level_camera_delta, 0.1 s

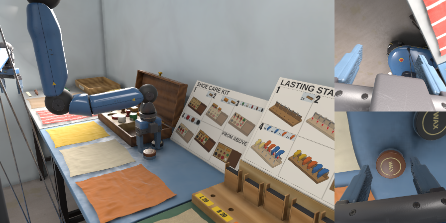R -75 504 1073, 0 100 0, 84 0 54, 68. L -845 381 1534, 0 100 0, 98 0 -21, 94. Base. Camera 548, 0 31 95, 100 0 0

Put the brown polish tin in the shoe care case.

R501520499500500499500 L500500500 B500500500
